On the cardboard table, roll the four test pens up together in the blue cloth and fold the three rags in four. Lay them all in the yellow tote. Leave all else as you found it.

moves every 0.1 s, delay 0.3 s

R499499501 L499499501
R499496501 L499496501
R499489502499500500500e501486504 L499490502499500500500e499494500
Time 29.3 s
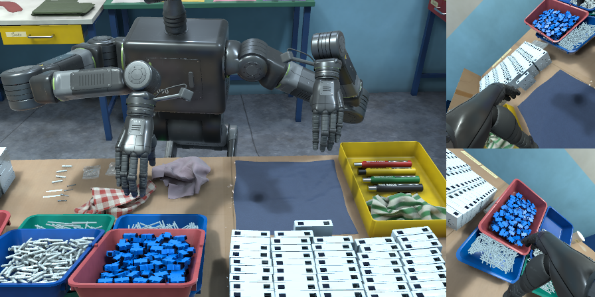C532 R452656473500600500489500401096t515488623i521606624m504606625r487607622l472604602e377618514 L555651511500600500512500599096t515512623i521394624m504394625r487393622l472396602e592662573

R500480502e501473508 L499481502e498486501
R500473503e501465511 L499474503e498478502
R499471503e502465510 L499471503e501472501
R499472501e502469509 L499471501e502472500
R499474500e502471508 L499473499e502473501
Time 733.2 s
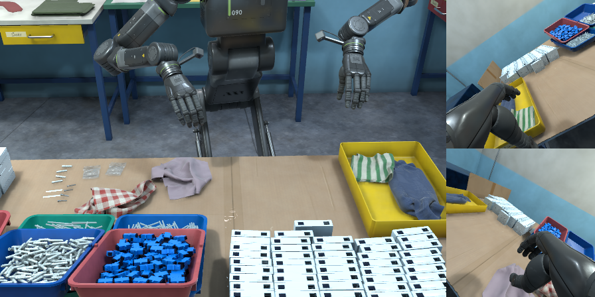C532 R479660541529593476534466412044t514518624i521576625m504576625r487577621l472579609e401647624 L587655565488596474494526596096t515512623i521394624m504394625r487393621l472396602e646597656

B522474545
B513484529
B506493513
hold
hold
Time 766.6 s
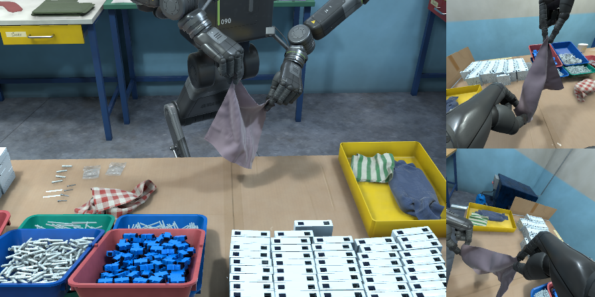C532 R502619520515598509582493443000t516540625i519553626m507545563r490543556l478541551e407559565 L528651553449584481483512598000t516461624i517447625m506455563r490457556l478458551e609573615

R503507494499495500500 L495490510503488492500
R504509494499494501500 L493491509505488493500e476488486
R506509495499493501500 L490491508506488494500e478497485
R507510495500494501500 L490492508506488494500e479504484
R508510495500494501500 L489491508506489494500e478505484
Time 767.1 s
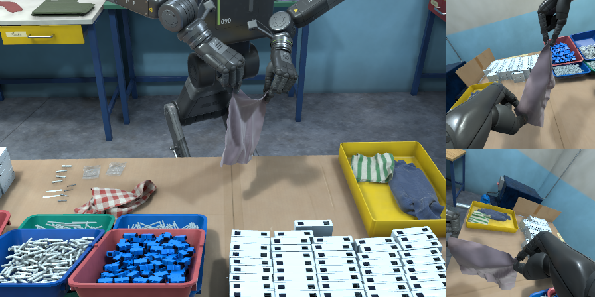C532 R502623516514599509587493450000t516540625i519553626m507545563r490543556l478541551e409563561 L527647557467591475464513592000t516461624i517447625m506455563r490457556l478458551e599567609

R507511495500493500500 L489492508506489494500e475500485
R506511495499493500500 L488492508506488494500
R506510496499494501500 L487492507506488494500
R507510497500494501500 L486493506506488494500e472502486
R508512497500493502500 L486495505507488495500e475513485
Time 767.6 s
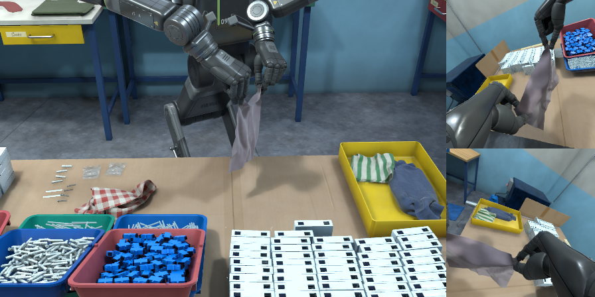C532 R506629512511599511592494461000t516540625i519553626m507545563r490543556l478541551e414568556 L523643561482596479447508584000t515461624i517447625m506455563r490457556l478458551e587567602

R509513497500492502500 L485497504508488497500e477520485
R509513498500492503500 L484498503508489498500e477522486
R509514499501493503500 L483499503508489497500e475525486
R508513500500493503500 L483499503507489497500e475524487
R505508501 L489500502505493499500e485516493
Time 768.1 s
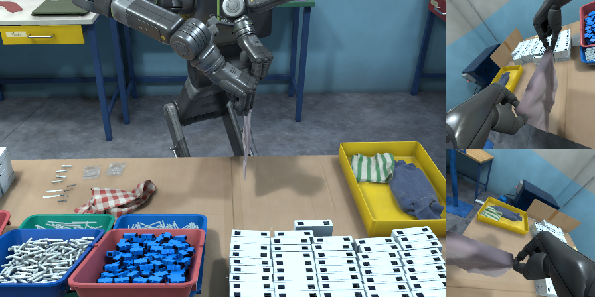C532 R509636510507599512596497473000t516540625i519553626m507545563r490543556l478541551e421572551 L516641564494599489430503572000t515461624i517447625m506455563r490457556l478458551e574573595

R502502501500498500500 Le493506497
hold
L501498502499500500500
hold
hold
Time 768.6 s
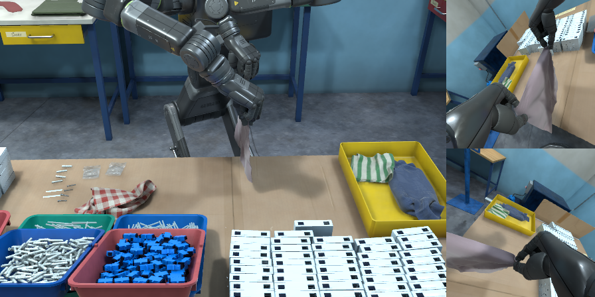C532 R511641509503599513598500481000t516540625i519553626m507545563r490543556l478541551e425575548 L510641564498600498422499563000t515461624i517447625m506455563r490457556l478458551e568580592

hold
hold
hold
hold
hold
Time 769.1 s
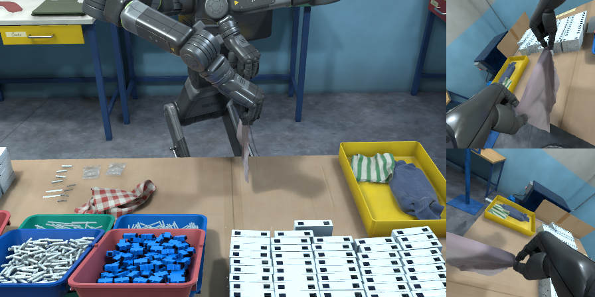C532 R511640509503599513598500481000t516540625i519553626m507545563r490543556l478541551e425575549 L510641564498600497422500563000t515461624i517447625m506455563r490457556l478458551e568579592

R500498503
hold
hold
hold
hold
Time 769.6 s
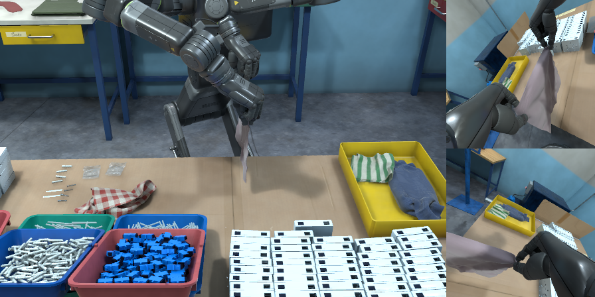C532 R511640510503599513598500481000t516540625i519553626m507545563r490543556l478541551e424574549 L510641564498600497422500563000t515461624i517447625m506455563r490457556l478458551e568579592

hold
hold
hold
hold
hold
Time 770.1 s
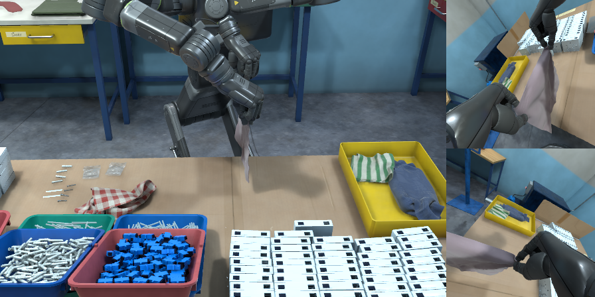C532 R511640510503599513598500481000t516540625i519553626m507545563r490543556l478541551e424574549 L510641564498600497422500563000t515461624i517447625m506455563r490457556l478458551e568579592

hold
hold
R490500504499503497500e485498506 L502500502499502499500
R479501507497507492500e467498514 L503500502499503499500
R472501509497509490500e458501519 L503500502498504499500
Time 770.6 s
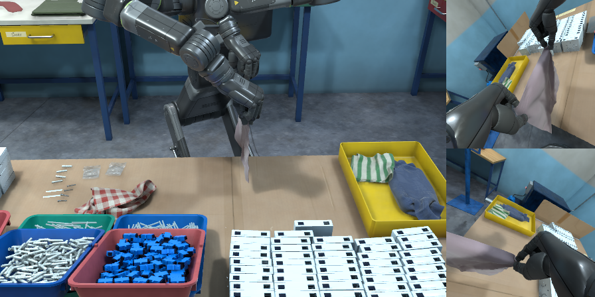C532 R511640510503599513598500481000t516540625i519553626m507545563r490543556l478541551e424574549 L510641564497600497422500563000t515461624i517447625m506455563r490457556l478458551e568579592

R472502510497508489500e460505520 L502500502498504499500
R474502510497508489500e462508521 L503500502498505499500
R475503510497508490500 L504500501498504499500
R475503510497508490500 L505500501498504499500
R474503511497508490500 L504500502499504499500
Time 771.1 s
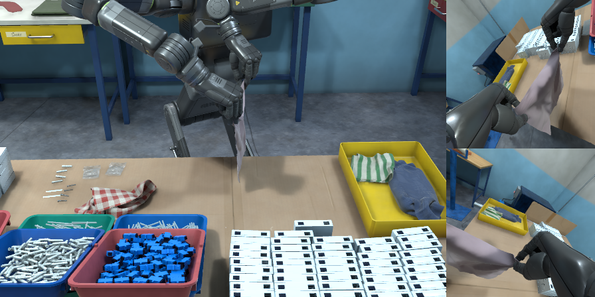C532 R499642513521598506593482468000t516540625i519553626m507545563r490543556l478541551e406575558 L511642565499600495427503568000t515461624i517447625m506455563r490457556l478458551e569578593

R474502513496508490500 L503500502498505499500e504505499
R476502516495509491500 L502500502498504499500
R477502518495509492500 L502500502498504500500e505511499
R478502519495508491500 L503500501498504500500
R479503519495507491500 L503501501498504499500e505506500
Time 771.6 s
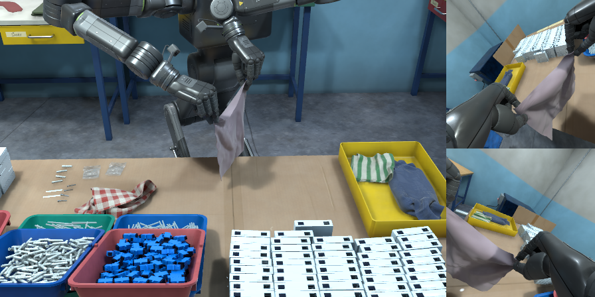C532 R487643519538593495583464457000t515540625i519553626m507545563r490543556l478541551e388586573 L513642565500600492432506573000t515461624i517447625m506455563r490457556l478458551e572579593

R479503519495508491500e478550550 L502501501498504499500
R478503519495508492500 L502500502498504499500
R479503517495508492500 L502501502499504499500
R487500511497505495500 L502498501499503500500
R497500505499502498500 L502500500
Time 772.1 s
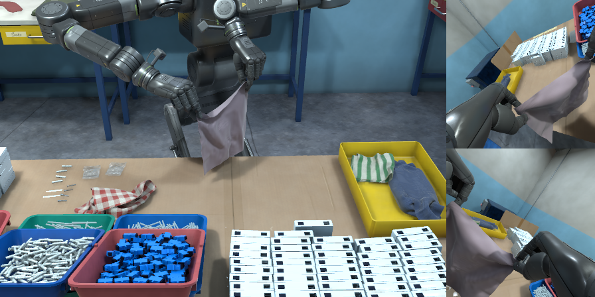C532 R474645528551583479568446450000t515540625i519553626m507545563r490543556l478541551e376608597 L514643565501599488438510578000t515461624i517447625m506455563r490457556l478458551e574582593

hold
R502500499
hold
hold
hold
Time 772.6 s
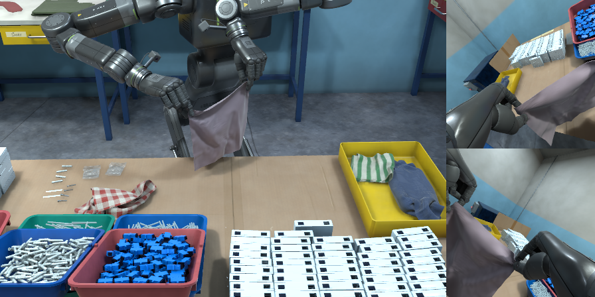C532 R472645530553581475564443449000t515540625i519553626m507545563r490543556l478541551e375615606 L514643565501599488440510579000t515461624i517447625m506455563r490457556l478458551e575582593

hold
R503499500
L502500500
hold
hold
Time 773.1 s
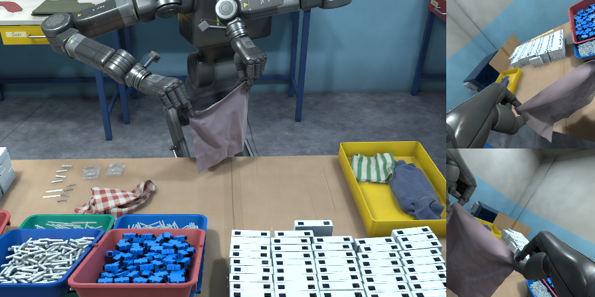C532 R472645530553581475564443449000t515540625i519553626m507545563r490543556l478541551e375614605 L514643565501599488440510579000t515461624i517447625m506455563r490457556l478458551e575582593

hold
hold
R509499494501497503500 L500499500500498500500
R517498488502493505500 L499500500501497500500
R522497484503491506500 L499500499502496501500
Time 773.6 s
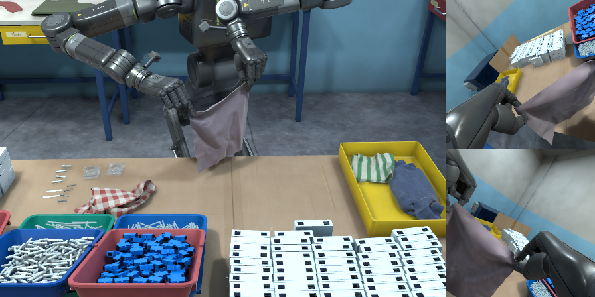C532 R473645530553581475564443449000t515540625i519553626m507545563r490543556l478541551e375614605 L514643565501599488440510579000t515461624i517447625m506455563r490457556l478458551e576582593

R521498484504492506500 L500500498502495501500
R520498485504492506500 L500500499501495501500
R518498486503493506500e522448459 L500500500501496500500
R518498486503493506500 L499500501501496500500
R521498487503492506500 L499500501502496501500
